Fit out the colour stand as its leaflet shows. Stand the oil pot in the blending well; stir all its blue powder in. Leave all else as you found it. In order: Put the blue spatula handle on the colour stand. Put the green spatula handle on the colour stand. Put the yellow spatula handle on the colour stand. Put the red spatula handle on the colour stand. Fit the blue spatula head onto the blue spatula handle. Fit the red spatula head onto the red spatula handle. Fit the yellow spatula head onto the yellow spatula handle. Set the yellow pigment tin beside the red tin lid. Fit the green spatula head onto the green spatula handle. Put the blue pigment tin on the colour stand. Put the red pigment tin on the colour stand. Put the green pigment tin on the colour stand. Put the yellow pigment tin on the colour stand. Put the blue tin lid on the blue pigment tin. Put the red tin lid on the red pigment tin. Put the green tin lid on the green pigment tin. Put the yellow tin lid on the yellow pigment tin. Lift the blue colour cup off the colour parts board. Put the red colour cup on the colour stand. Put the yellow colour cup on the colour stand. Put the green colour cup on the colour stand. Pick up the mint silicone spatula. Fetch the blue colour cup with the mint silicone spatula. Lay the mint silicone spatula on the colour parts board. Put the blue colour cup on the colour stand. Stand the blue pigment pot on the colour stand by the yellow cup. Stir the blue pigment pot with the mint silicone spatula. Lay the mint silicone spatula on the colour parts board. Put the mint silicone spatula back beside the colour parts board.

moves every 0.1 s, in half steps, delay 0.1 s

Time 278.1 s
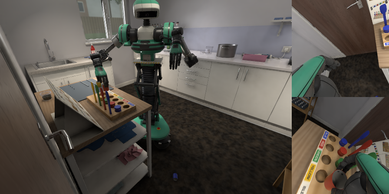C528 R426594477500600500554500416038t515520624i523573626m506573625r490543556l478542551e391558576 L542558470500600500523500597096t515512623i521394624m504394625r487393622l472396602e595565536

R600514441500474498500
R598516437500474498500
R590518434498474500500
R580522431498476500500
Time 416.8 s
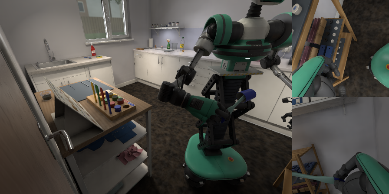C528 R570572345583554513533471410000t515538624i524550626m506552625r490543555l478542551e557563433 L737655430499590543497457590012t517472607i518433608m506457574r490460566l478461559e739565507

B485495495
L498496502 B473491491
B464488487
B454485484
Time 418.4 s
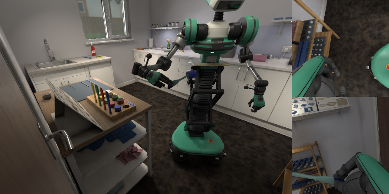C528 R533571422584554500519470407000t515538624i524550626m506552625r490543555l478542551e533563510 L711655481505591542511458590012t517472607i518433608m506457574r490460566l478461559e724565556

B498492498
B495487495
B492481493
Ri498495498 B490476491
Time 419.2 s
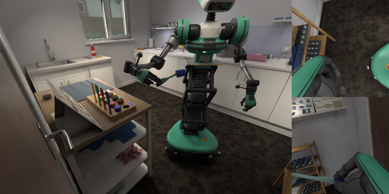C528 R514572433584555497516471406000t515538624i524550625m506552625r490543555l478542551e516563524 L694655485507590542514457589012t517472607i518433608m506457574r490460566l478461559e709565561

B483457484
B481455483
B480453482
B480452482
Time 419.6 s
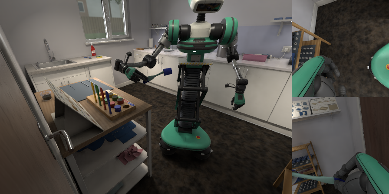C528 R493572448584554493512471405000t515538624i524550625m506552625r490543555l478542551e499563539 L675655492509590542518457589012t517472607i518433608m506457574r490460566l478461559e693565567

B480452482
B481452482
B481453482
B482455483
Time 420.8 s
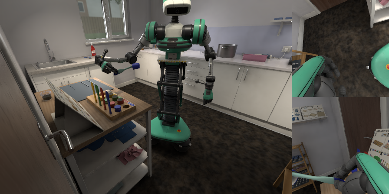C528 R440572492582554483500471404000t515538624i524550625m506552625r490543555l478542551e459563579 L627655513514590540529457586012t517472607i518433608m506457574r490460566l478461559e655565585

B498494497
B500495499
B501489502
B503479504
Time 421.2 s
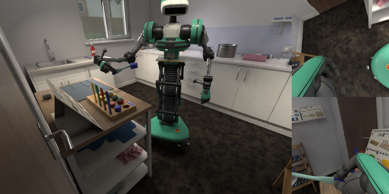C528 R438571494582555483499471404000t515538624i524550625m506552625r490543555l478542551e456563581 L624655514514590540530457585012t517472607i518433608m506457574r490460566l478461559e652565586

B505468506
B506458507
B507451508
R494502500 B508446509
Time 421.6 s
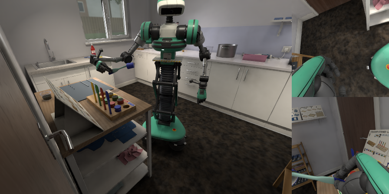C528 R426572495582555484501471404000t515538624i524550625m506552625r490543555l478542551e440563582 L611655518513590541528457586012t517472607i518433608m506457574r490460566l478461559e637565590

B508443510
B508442510
B508444510
B508449509
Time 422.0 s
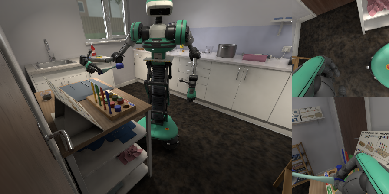C528 R405572495583555486503471404000t515538624i524550625m506552625r490543555l478542551e418563583 L590655523512590541526457587012t517472607i518433608m506457574r490460566l478461559e614565596

B506455508
B505463506
B504473505
B502484502
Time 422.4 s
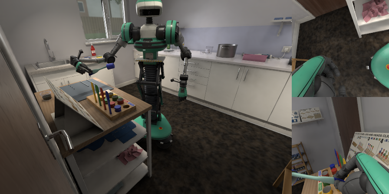C528 R389572495583554488505471405000t515538624i524550625m506552625r490543555l478542551e402563583 L574655527512590541524457587012t517472607i518433608m506457574r490460566l478461559e598565600

hold
hold
hold
hold
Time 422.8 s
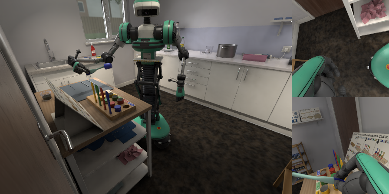C528 R387572495583554488506471405000t515538624i524550625m506552625r490543555l478542551e401563583 L572655528511590541524457587012t517472607i518433608m506457574r490460566l478461559e596565601

hold
hold
hold
hold
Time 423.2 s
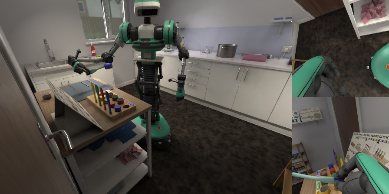C528 R387572495583554488506471405000t515538624i524550625m506552625r490543555l478542551e401563583 L572655528511590541524457587012t517472607i518433608m506457574r490460566l478461559e596565601

hold
hold
hold
R488502507500504500500t502516494i499497499m499493496
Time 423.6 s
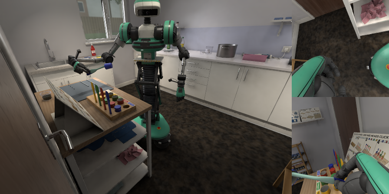C528 R387572495583554488506471405000t515538624i524550625m506552625r490543555l478542551e401563583 L572655528511590541524457587012t517472607i518433608m506457574r490460566l478461559e596565601

R475504514500508500500
R461506521500514498500
R452510525500518498500
R440512532500524496500
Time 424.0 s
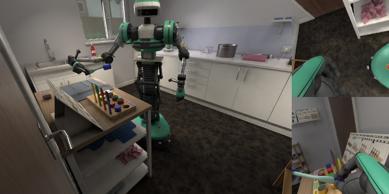C528 R382573498582554482499471404000t515538624i524551626m505551624r490543555l478542551e400564586 L572655528511590541524457587012t517472607i518433608m506457574r490460566l478461559e596565601

R432514535500528496500
R430516537498530494500
R434516536498530494500
R436516534498530494500
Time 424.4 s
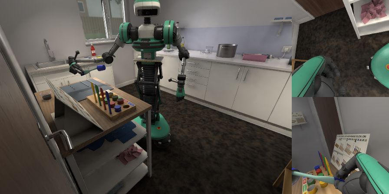C528 R368576504579551466479470407000t515538624i524551626m505551624r490543555l478542551e400565592 L572655528511590541524457587012t517472607i518433608m506457574r490460566l478461559e596565601

R438516532500530494500
R440518532500530494500
R442518532500530494500
R444518530498530494500
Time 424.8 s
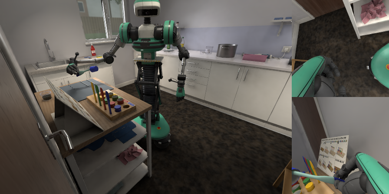C528 R355579510572548450459471413000t515538624i524551626m505551624r490543555l478542551e401566597 L572655528511590541524457587012t517472607i518433608m506457574r490460566l478461559e596565601

R446520530498530494500
R446524530498530494500
R446526530500532494500
R446528530500532496500
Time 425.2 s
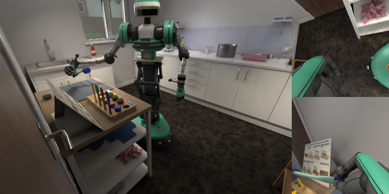C528 R343584516562544435441472425000t515538624i524551626m505551624r490543555l478542551e402567599 L572655528511590541524457587012t517472607i518433608m506457574r490460566l478461559e596565601

R448530529502532498500i499495498m500494497
R448538529502530502500
R450544527504530504500
R454552525509526507500
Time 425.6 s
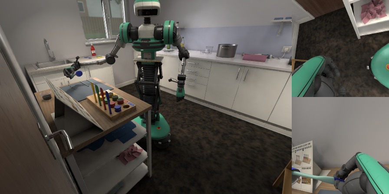C528 R332591521547545424426473439000t515538624i524550626m506551624r490543555l478542551e404569601 L572655528511590541524457587012t517472607i518433608m506457574r490460566l478461559e596565601

R461560523513522511500
R471564516517516519500
R481562509519510521500
R490554505519504519500
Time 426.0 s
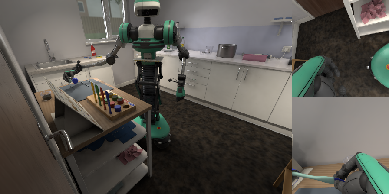C528 R324603525531555423420471447000t515538624i524550626m506551624r490543555l478542551e404569600 L572655528511590541524457587012t517472607i518433608m506457574r490460566l478461559e596565601

R496542502515502517500
R500532502513500513500
R500524502509500509500
hold
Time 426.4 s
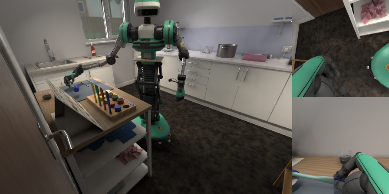C528 R323612526524566429423468444000t515538624i524550626m506551624r490543555l478542551e405569600 L572655528511590541524457587012t517472607i518433608m506457574r490460566l478461559e596565601

R500504500502500502500
hold
hold
hold
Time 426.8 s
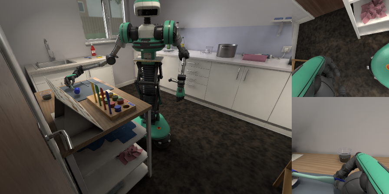C528 R323613526523567430424468444000t515538624i524550626m506551624r490543555l478542551e405569600 L572655528511590541524457587012t517472607i518433608m506457574r490460566l478461559e596565601

hold
hold
R500498500502500502500
R500496500504500506500
R502492500509500509500
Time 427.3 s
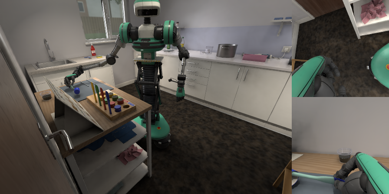C528 R323613526522569431424468443000t515538624i524550626m506551624r490543555l478542551e405569600 L572655528511590541524457587012t517472607i518433608m506457574r490460566l478461559e596565601

R502488498511500513500
R504484496515500515500
R506478494517500519500
R509470491519500521500
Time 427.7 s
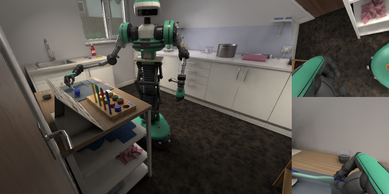C528 R323610526514577438428465440000t515538624i524550626m506551624r490543555l478542551e407571604 L572655528511590541524457587012t517472607i518433608m506457574r490460566l478461559e596565601

R513464487519500521500e508502536
R517460485519500519500
R519458483517500519500
R519458483517500521500
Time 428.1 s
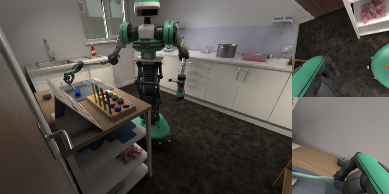C528 R325603524502586449433464435000t515538624i524550626m506551624r490543555l478542551e409571610 L572655528511590541524457587012t517472607i518433608m506457574r490460566l478461559e596565601

R521460481517500521500
R521462481519500521500
R523462478519500519500
R523462478519500519500
